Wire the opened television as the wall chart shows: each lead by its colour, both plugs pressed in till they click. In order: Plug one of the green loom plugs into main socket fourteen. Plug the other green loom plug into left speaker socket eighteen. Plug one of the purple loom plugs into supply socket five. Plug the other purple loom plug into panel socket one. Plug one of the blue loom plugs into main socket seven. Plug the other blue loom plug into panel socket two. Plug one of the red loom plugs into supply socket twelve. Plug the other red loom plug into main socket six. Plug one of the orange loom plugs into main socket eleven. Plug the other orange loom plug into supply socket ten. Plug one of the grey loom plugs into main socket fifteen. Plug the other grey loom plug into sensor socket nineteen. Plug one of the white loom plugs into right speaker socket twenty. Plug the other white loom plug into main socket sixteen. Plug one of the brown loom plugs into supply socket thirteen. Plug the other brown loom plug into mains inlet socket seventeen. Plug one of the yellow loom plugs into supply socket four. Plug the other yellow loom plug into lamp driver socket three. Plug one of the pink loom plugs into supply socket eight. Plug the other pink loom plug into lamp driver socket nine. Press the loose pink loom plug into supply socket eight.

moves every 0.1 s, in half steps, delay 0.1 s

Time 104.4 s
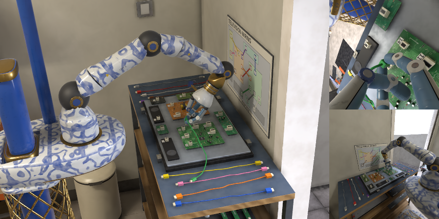C529 R504743653437577488575564516018t500528601i511503647m489502648e474655644

hold
hold
hold
hold
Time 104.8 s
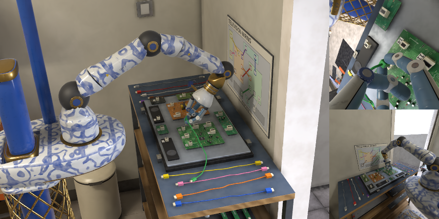C529 R504743653437577488575564516018t500528601i511503647m489502648e474655644

hold
R498502509500502500500
R495506517499504501500
R493510531499504501500
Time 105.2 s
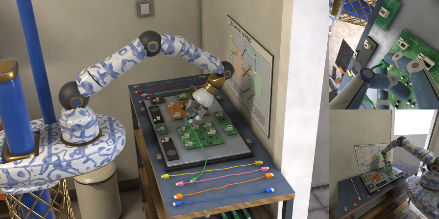C529 R504743653437577488575564515018t500528601i511503647m489502648e474655644

R490512540497506500500
R489514533497506500500
R491516519
R495514506500502500500
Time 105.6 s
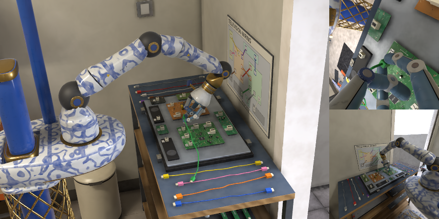C529 R502746661436576489575565511018t500528601i511503647m489502648e474658648

R499508499
R500504497
hold
hold
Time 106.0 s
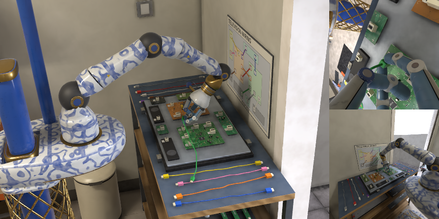C529 R501748661436576490576565510017t500528601i511503647m489502648e474658648

hold
R497504497
R498506496
R498506496
R498506496
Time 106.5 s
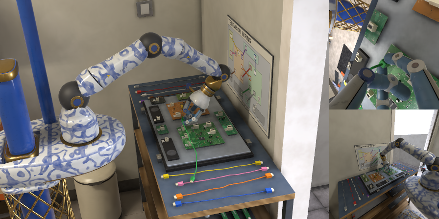C529 R501749661436576490576565511018t500528601i511503647m489502648e474659648

R498504496
R500504497
R499506499
R500506500
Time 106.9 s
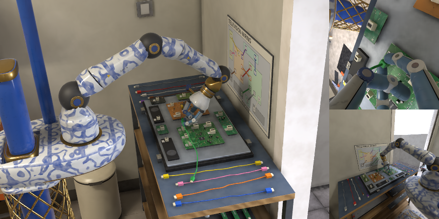C529 R501750660436576490576565511018t500528601i511503647m489502648e474659648

R500506500
hold
hold
hold
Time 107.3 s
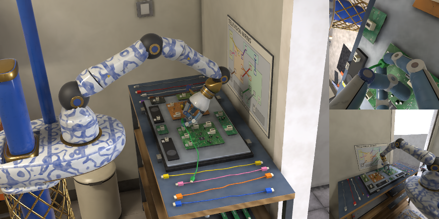C529 R501751660436576490576565511017t500528601i511501647m490501647e474659648

R499502499501500493500
R499502499502500486500
R497500500503498479500
R497500500504498471500
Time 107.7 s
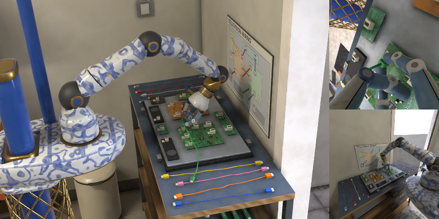C529 R501751660440580490579561511017t500528601i511501647m490500647e473656648

R494500500506498467500
R494500500506498464500
R497502500507498463500
R497502500507498463500
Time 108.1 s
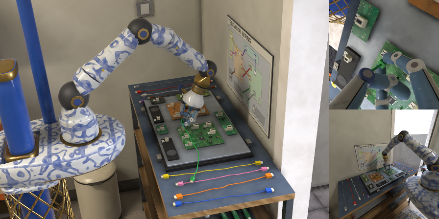C529 R500751660464593494592537515017t500528601i511500647m490500647e462639647

R494500500506498464500
R494502500506498464500
R496502499506500467500
R496500499504500471500
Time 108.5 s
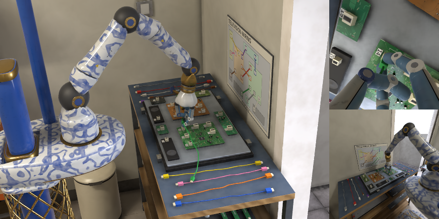C529 R500751660490599498598510517016t500528601i510501647m490501647e452629645

R497502500503498479500
R499502501504498487500
R500502500501500499500
R503502500499500507500
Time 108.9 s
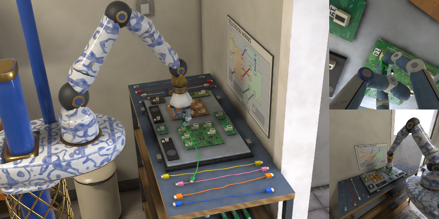C529 R500751660504600500598496517017t500528601i510501647m490501647e448626644

R503502500498500509500
hold
hold
hold
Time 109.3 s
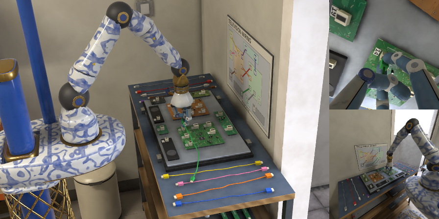C529 R500751660500600499598500517017t500528601i511501647m490501647e449627645

Rt500494513
Rt500489521
hold
Rt500493513
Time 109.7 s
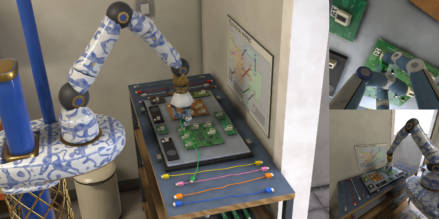C529 R500751660500600500598500517014t500524611i511501647m490501647e449627645

Rt500496507
hold
Rt500499501
hold
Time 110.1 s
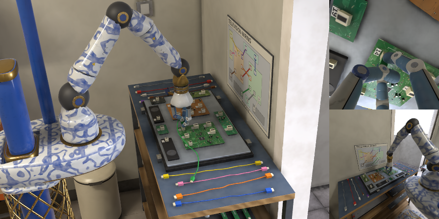C529 R500751660500600499598501517010t500518623i511500647m490501647e449627645

hold
hold
R503504500503502503500
R503506500506504505500
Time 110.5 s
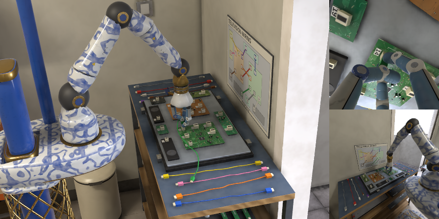C529 R500751660500600499598501517010t500518622i511500647m490501647e449627645

R503506500506508505500
R501508499504510504500
R503510500
R503512500501500501500
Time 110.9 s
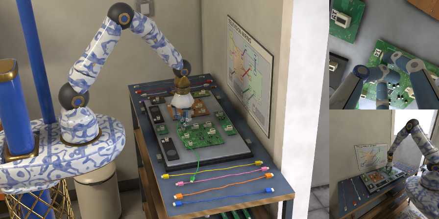C529 R500751660497600504599503512010t500518622i511500647m490501647e451627643

R503512500504494501500
R501514499504488501500
hold
R501514501
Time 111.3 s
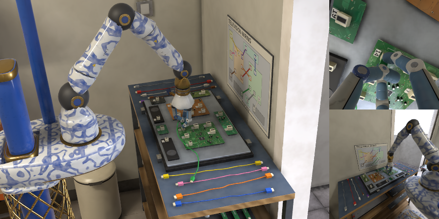C529 R500752660496600506599503517010t500518622i511500646m490500647e452628641

R500514503494506500500
R502514504490512499500
R500512503492508500500
R500512500497500500500
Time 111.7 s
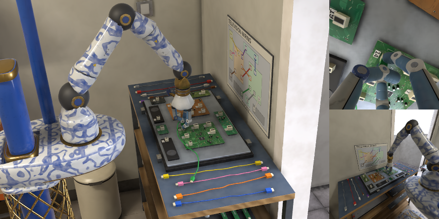C529 R500753660497600502599503512010t500518622i511500646m490500647e451628644

R501514499504494501500
R500514497509492502500
hold
R499514501499502501500t500498502
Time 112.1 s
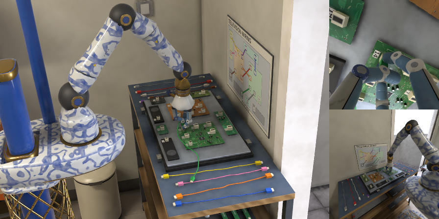C529 R500753660497600504599502516010t500519621i511500646m490500646e452628642

R499514501496502502500
Rt500498500
R499510501t500499499
R499508501
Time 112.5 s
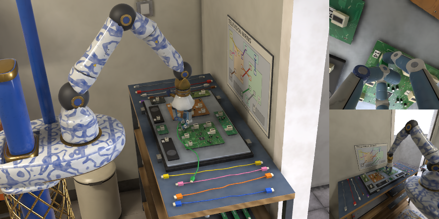C529 R500753660497600503599503515010t500519620i511500646m490500646e452628643

R500508500
hold
hold
Rt500509487i508505499m492505499
Rm492505500
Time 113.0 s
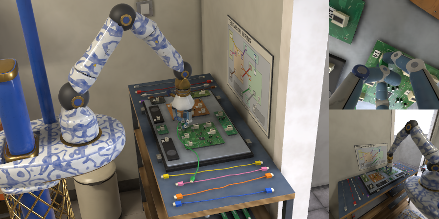C529 R500753660497600503599503515011t500519619i511500646m490500646e452628643

Rt500508488m492505500
Rt500503492i509505499m492505499
Ri507507501m493507500
Ri504507502m495507501
